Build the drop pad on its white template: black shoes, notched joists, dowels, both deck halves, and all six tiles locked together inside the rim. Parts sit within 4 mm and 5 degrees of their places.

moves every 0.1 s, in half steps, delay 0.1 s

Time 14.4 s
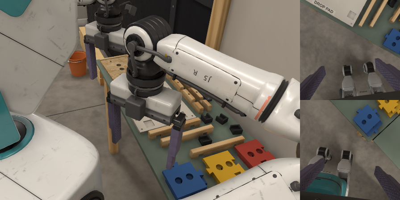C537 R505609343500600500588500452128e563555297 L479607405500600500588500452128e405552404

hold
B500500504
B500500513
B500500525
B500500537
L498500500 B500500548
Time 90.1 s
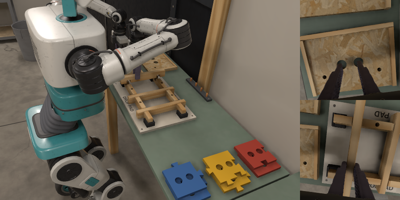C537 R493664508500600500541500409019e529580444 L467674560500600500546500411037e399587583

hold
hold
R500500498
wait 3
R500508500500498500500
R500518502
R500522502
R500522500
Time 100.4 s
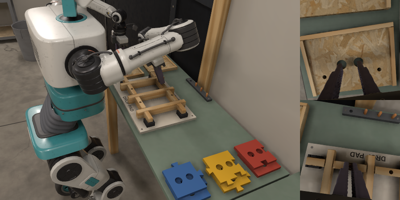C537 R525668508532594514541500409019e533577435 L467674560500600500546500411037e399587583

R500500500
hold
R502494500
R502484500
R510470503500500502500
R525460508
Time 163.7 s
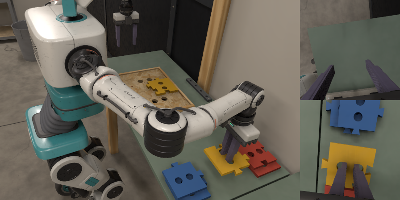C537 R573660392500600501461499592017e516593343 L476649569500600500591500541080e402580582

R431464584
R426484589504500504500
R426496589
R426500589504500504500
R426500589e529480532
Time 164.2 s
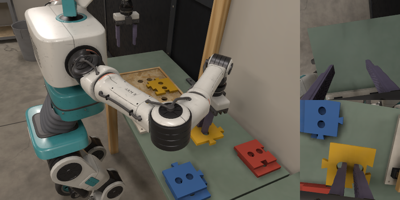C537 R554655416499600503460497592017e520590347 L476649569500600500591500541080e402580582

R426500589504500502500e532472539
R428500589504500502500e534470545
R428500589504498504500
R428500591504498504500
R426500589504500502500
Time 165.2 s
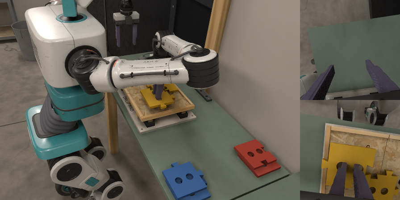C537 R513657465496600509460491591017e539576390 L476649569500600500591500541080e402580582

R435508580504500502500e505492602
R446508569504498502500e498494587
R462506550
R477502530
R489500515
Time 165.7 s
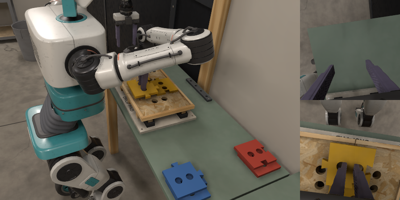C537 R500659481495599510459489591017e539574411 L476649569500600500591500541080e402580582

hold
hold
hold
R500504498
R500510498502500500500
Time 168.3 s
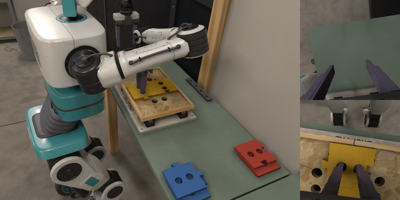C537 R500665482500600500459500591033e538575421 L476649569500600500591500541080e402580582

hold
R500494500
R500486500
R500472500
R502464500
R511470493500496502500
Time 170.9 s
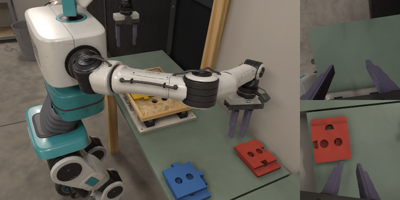C537 R599668413503598482403499477033e539589378 L476649569500600500591500541080e402580582

R578520453496468496500
R555516467496476496500
R535510483498484496500
R518504496
hold
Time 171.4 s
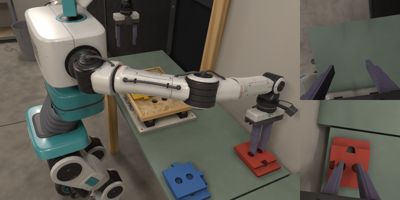C537 R612672404508598481409500459033e541593383 L476649569500600500591500541080e402580582

hold
hold
R498510500
R498520502
R498518502
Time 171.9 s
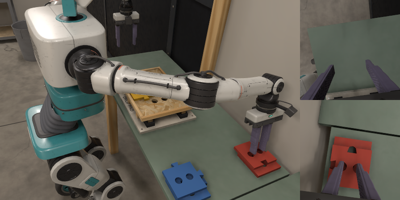C537 R612674405509598481409500459033e541594383 L476649569500600500591500541080e402580582

R498510504
R499506506
R497506506502500500500
R498506504504500502500
R498508502508500505500
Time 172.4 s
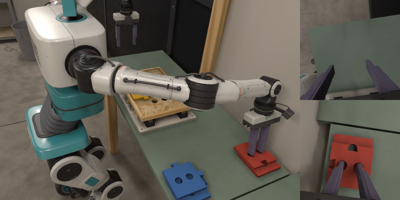C537 R611676406508598482409500459033e541595383 L476649569500600500591500541080e402580582

R500510502515500507500
R500510502521500508500
R500508502521500510500
R500506500517500509483
hold
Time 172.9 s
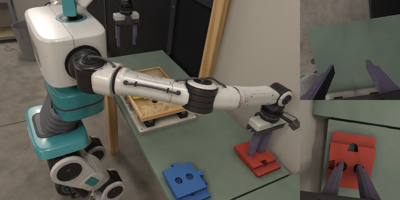C537 R611678406500600499409500459033e541598383 L476649569500600500591500541080e402580582

R500500500502500500500
hold
R500496500
R500488500
R498474500
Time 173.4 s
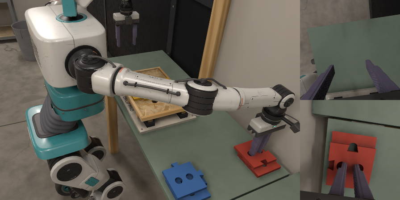C537 R611677406500600500409500459017e541598382 L476649569500600500591500541080e402580582

R491450509500504502500
R482430522502508502500
R464422543502516500497
R445424561502526500496e490456473
R430444576502532502508e488462479
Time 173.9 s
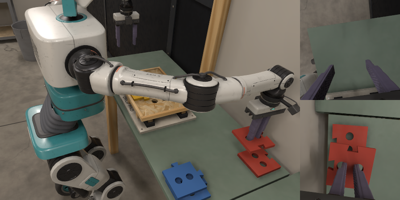C537 R604660415501600501404501471017e539588376 L476649569500600500591500541080e402580582

R421466585502536504500
R420486589502536502500
R418496594504536502500
R418500594504538502500
R420498591504538502500
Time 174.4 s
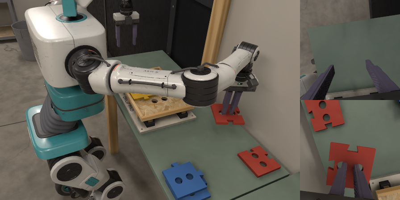C537 R582655440501600503400501505017e538584377 L476649569500600500591500541080e402580582

R420500591504536502500e507484532
R420500591504536500500e508482539
R420500591504538500500e508484547
R418498590504538500500
R420498589504538500500
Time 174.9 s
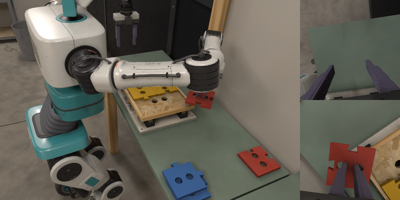C537 R559655466503600505408501540017e541580389 L476649569500600500591500541080e402580582

R420498591504538500500
R420500591504536500500
R420500589504536500500e494482587
R420500589504538500500e486480594
R422498589502538498500
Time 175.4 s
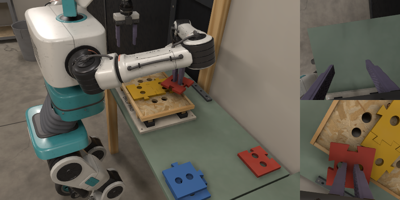C537 R537655491506600506428500569017e540576413 L476649569500600500591500541080e402580582

R420498589502538498500
R422500589504536498500
R429508581504532498500
R440516568504528498500
R458520548502520500500
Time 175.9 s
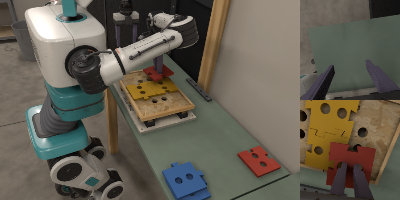C537 R517657514511599505454500589017e530575440 L476649569500600500591500541080e402580582

R474518528502512500500
R489510513502506500500
hold
hold
R500506498
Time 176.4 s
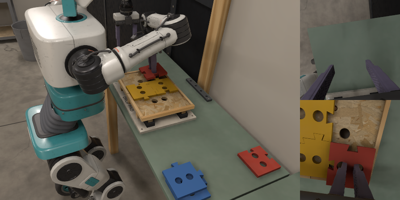C537 R513660518511599505459500591017e528576444 L476649569500600500591500541080e402580582

R500512498
R500512500
R500510500
R502506502
R506502501
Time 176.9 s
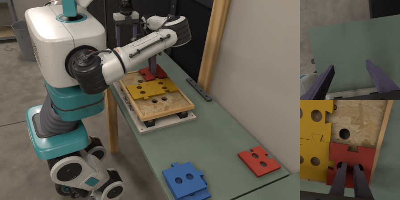C537 R513662518511599505459500591017e528578445 L476649569500600500591500541080e402580582

R504500502497500506500
R502502500493500515500
R500504500493500515500
R498504498495500510500
R498502498499500506500
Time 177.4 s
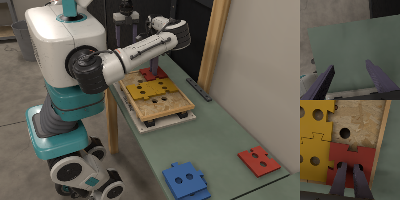C537 R514663518501600500459500591017e528582446 L476649569500600500591500541080e402580582

hold
R500500500
hold
hold
R500502502
R500506502
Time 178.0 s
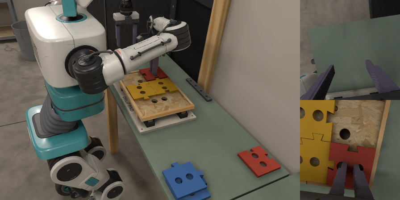C537 R514664518500600501459499591017e529582445 L476649569500600500591500541080e402580582

R500508502
R500508500498500500517
hold
R500502500500500500500
R500500500
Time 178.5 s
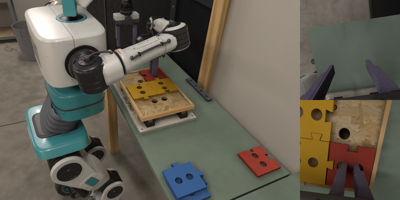C537 R514665518500600500459500591029e528583446 L476649569500600500591500541080e402580582

hold
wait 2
R500494500
R500486500
R500472500
R502462498
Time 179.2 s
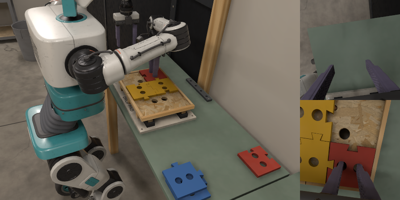C537 R514663518500600500459500591034e528581446 L476649569500600500591500541080e402580582

R509468491
R518482480
R534492459502500498500
R553498439
R566500426502500496500e535486421
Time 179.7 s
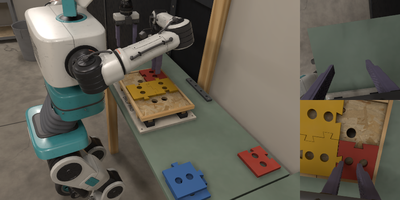C537 R520657511501600501459500591034e533578436 L476649569500600500591500541080e402580582

R573502417e532486411
R577500413500500496500
R577500413500500496500
R577500413502500496500
R577500413502500496500
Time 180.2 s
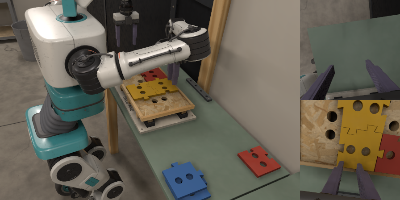C537 R540657488505600503459500591034e540577409 L476649569500600500591500541080e402580582

R577500413500500496500
R575500413500500496500
R577504413500500496500
R577508413502500496500e491512426
R577516413502500496500e488512431
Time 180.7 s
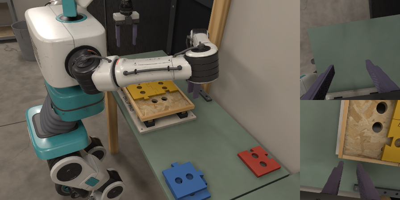C537 R561658463508600504459500591034e540580386 L476649569500600500591500541080e402580582

R577520413501500494500e486516437
R577522415
R577524413502500496500
R575524413502500496500
R577524413501502494500
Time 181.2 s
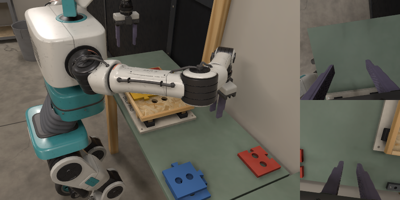C537 R582664439512599506458499591034e536586370 L476649569500600500591500541080e402580582

R577524415
R577524415502500496500
R577522413501500494500e495510486
R575522415501500494500
R568522424501500494500
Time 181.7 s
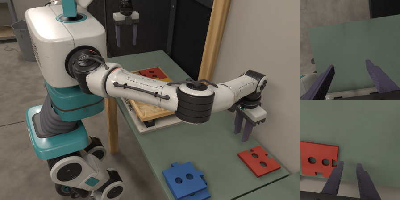C537 R604670414516598508459499591034e534590365 L476649569500600500591500541080e402580582

R558522435
R542516454500500496500
R524510472
R511504489
hold
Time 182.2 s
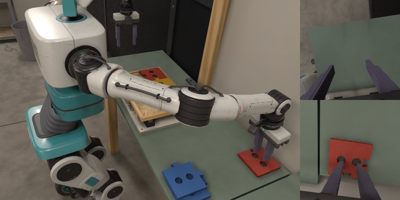C537 R615675401519598509459500591034e535594367 L476649569500600500591500541080e402580582

hold
hold
hold
R498510498
R496520496
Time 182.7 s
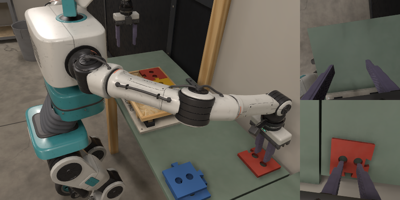C537 R616675401519598509459500591034e535594366 L476649569500600500591500541080e402580582

R496520498
R496512498
R494508499
R494504497
R496506498498500502500
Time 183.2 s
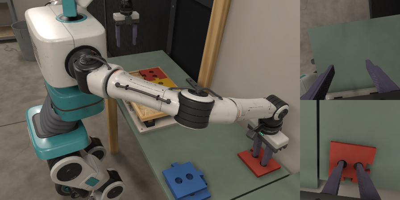C537 R614679400519598509459500591034e534595365 L476649569500600500591500541080e402580582

R500508500499500506500
R500510498497500510500
R500510498493500511500
R500508500493500511500
R498504500495500510482
